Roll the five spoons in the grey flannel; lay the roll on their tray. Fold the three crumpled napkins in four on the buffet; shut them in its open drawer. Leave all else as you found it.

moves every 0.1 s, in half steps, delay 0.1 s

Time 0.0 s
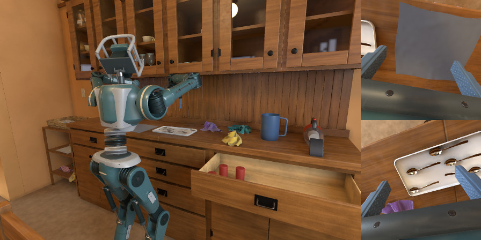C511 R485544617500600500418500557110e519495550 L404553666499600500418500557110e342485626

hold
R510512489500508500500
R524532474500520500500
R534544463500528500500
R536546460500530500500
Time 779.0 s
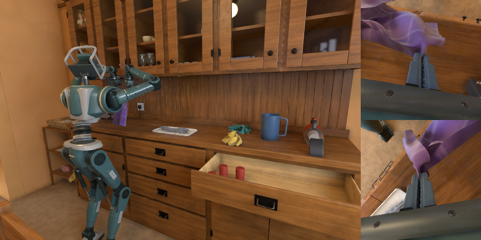C511 R391522656486599510453485587002e452497607 L357522680504600497418505556002e280471690

R500500500501464494500e496486498 L503500504
R500500500501462494500e494482499
R498498499501462494500 L501500503500502500500
R500500500499464493500e494490504
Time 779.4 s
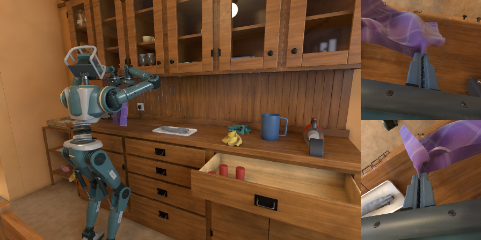C511 R390522656488599507430487570002e451495608 L358522681504600497418505557002e281471690

R502500501499464493500e492482498 L501500503502502501500
R500500500501462494500 L502500501
R498500499501462494500e494490504 L502500501
R498500499501464494500e493480496 L503500504499502502500
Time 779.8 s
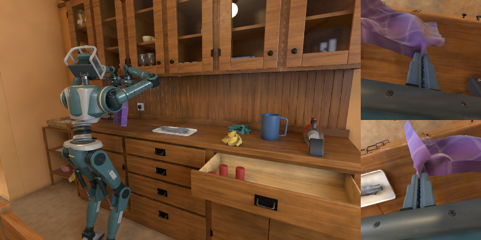C511 R390522656492600504413491548002e450492609 L358522681503600498419504558002e281471690

R500500500501464494500
R501500498501462494500 L501500503
R500500500500462496500e495488497 L501500503502502501500
R500500500499464497500 L501500503
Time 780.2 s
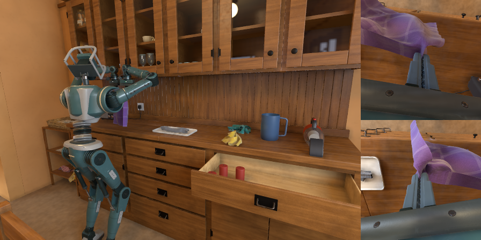C511 R390522655496600503403495522002e448491609 L358522681503600498419503559002e282471690

R501498498499464497500e498494499 L502500501502502501500
R501500498499462497500
R498500499499462497500e498498504 L501500503501502503500
R498500499499462497500e496488496 L500500504
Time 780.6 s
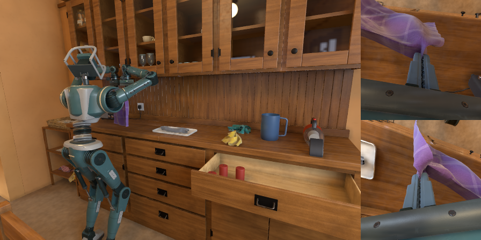C511 R390522655497600502400497494002e448489609 L359522682502600499420502560002e283471690

R501500498499462497500
R501500498499464497500 L501500503502502501500
R500500500499466497500
R500500500501470498500e498500504
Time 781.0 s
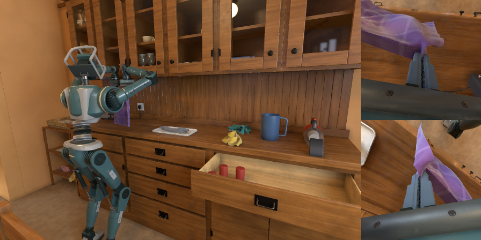C511 R390522655498600500406499466002e447488609 L359522683501600500421501561002e284471690

R500500500500476500500 L502500501
R501500498500484500500
hold
L499500502
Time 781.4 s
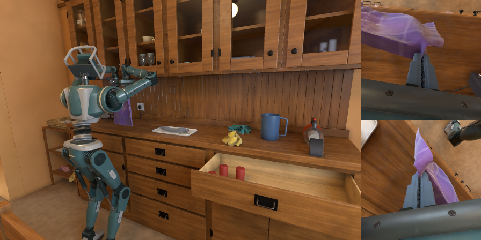C511 R390522655499600500414499450002e447489610 L359522683500600500421500562002e284471690

hold
hold
hold
hold
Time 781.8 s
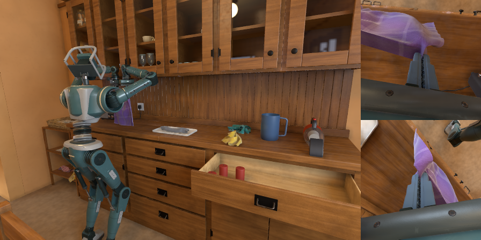C511 R390522655499600500414499449002e447489610 L359522683500600500421500562002e284471690

hold
hold
hold
hold
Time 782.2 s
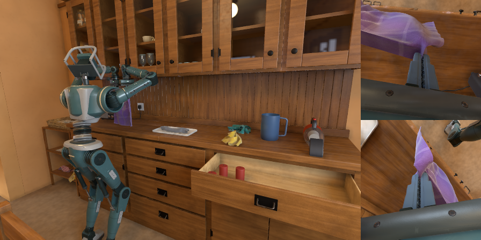C511 R390522655499600500414499449002e447489610 L359522683500600500421500562002e284471690

hold
hold
hold
hold
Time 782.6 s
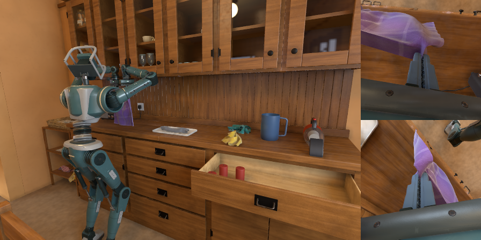C511 R390522655499600500414499449002e447489610 L359522683500600500421500562002e284471690

hold
hold
hold
hold
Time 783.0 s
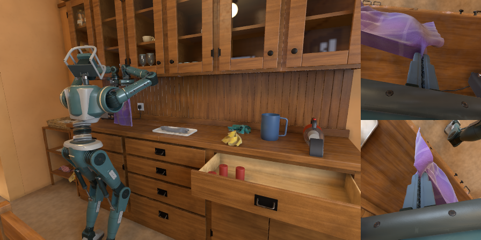C511 R390522655499600500414499449002e447489610 L359522683500600500421500562002e284471690

R503500504504500497500 L503500504504500497500
R508500511508502493500 L506500510509500496500
R514500521514504489500 L510500516516498490500
R518502527521504486500 L513502522521496486500
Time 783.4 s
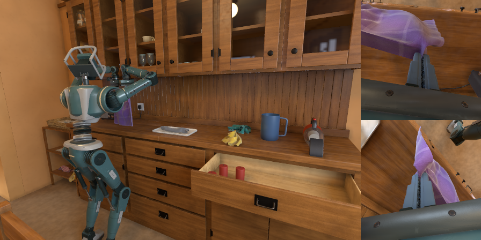C511 R391522656502600503414503450002e447489610 L360522684502600503421500562002e284471690

R523500530525504486500 L516500526522496482500
R525500530526506484500 L518500527522496482500e485490490
R524500532526506484500 L517500529524496483500
R524498532526506484500 L517500529525496481500
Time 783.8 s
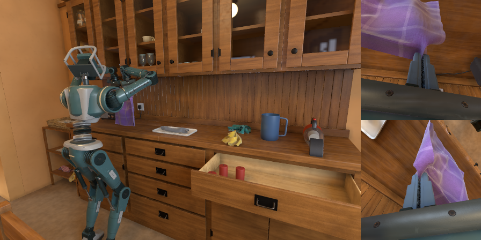C511 R396522662513597520413520455002e447488608 L363522689514597519419500559002e281469688

R526498533526504484500 L519498530525496481500
R525500535526504484500 L520500532524496483500
R528502539525502481500e501496494 L525502539524498483500
R531502545525500481500 L529502544527500482500
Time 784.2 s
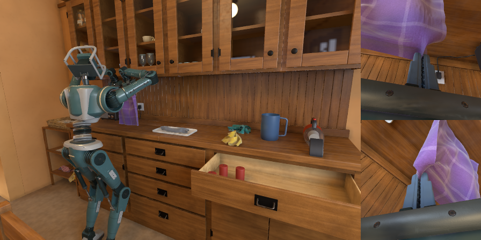C511 R401522669525589537415539464002e448487607 L367522696525589537418500557002e279468687

R530500547527500482500 L530502547527500482500e507498499
R530500547527500482500 L531500545527500482500e510496498
R531500545527500482500 L533500546525500481500e511500501
R531502545526500484500 L530500547525500481500
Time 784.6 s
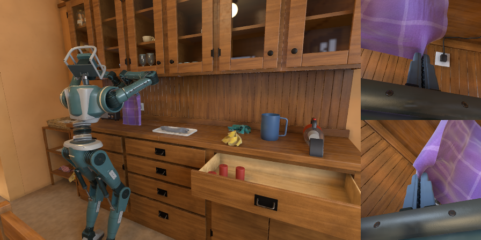C511 R408522679537576553422556474002e448488607 L374523706536576554418499557002e280468687

R530502547526500484500 L530500547524500483500
R530500547524500483500 L531500545523500485500
R534500548522500484500 L534500548522500487500
R537500552520500488500 L535502551520500488500e527514513
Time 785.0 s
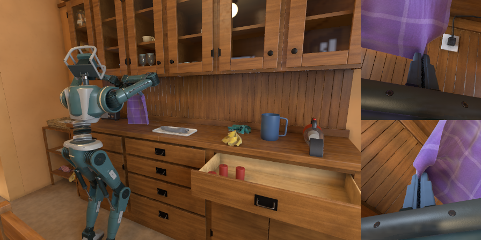C511 R415523689546560566430570485002e449491607 L381523716545560566418500557002e284470689

R537502555519500489500 L537502555518500487500e529516514
R537502556517500488500 L538502557518500487500e529522517
R536502554517500488500 L537500555518500487500e529526519
R535500551517500488500 L535500551517500488500e527526518
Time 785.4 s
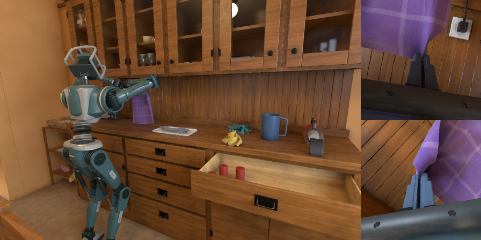C511 R423523701551546573436577496002e450494609 L389523727550546573418500557002e290473692

R529500544514498489500 L528500543515500492500e524522514
R523500534511498492500 L521500533513500493500e519518512
R516500522509500496500 L515500523508500493500e512514508
R509500513506500496500 L511500514504500496500
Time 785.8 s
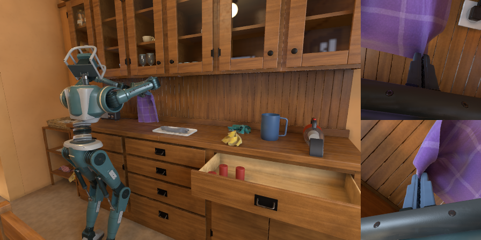C511 R430523711553534578443582503002e450497612 L395523737553534578418499557002e295478695

hold
hold
R500500500
hold
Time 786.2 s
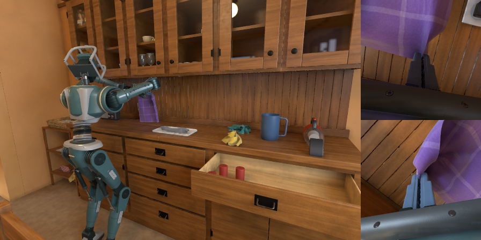C511 R431523712553531579444583506002e450498612 L397523739554531578418500557002e297480696

hold
hold
hold
hold
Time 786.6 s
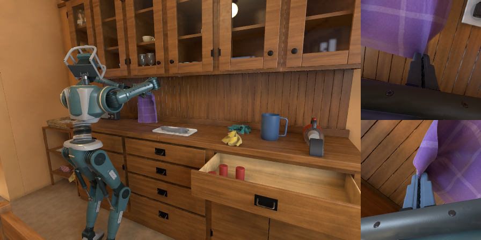C511 R431523712554531579444583506002e450498612 L397523739554531578418500557002e297480696

hold
hold
hold
hold
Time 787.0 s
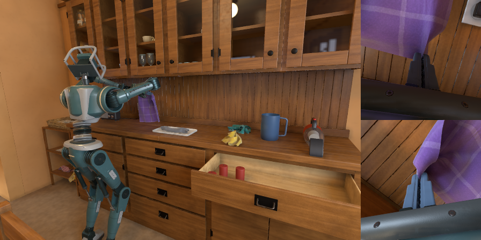C511 R431523712554531579444583506002e450498612 L397523739554531578418500557002e297480696

hold
hold
hold
hold
